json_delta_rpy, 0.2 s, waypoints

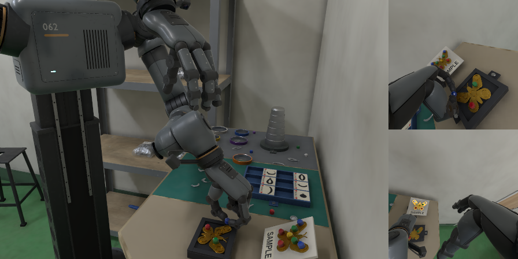R 586 17 333, 0 0 -100, 100 0 0, 96, tips 17 -13 122, 29 106 123, 6 107 125, -18 107 121. L 604 121 33, 0 0 -100, -93 -36 0, 0, tips 17 -33 107, 25 -55 109, 6 -45 63, -14 -43 56. Base. Camera 972 -285 440, -73 60 -33, 63 77 1

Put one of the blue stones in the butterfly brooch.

{"right": {"position": {"x": 0.1, "y": -0.1, "z": -0.1}}, "left": {"position": {"x": 0.9, "y": -0.6, "z": -6.2}, "thumb": {"thumb_x": 1.4, "thumb_y": -5.3, "thumb_z": -1.6}, "index": {"index_x": -1.0, "index_y": 5.8, "index_z": -3.7}, "middle": {"middle_x": 0.0, "middle_y": 0.0, "middle_z": -0.1}, "ring": {"ring_x": 0.1, "ring_y": 0.0, "ring_z": -0.1}}}
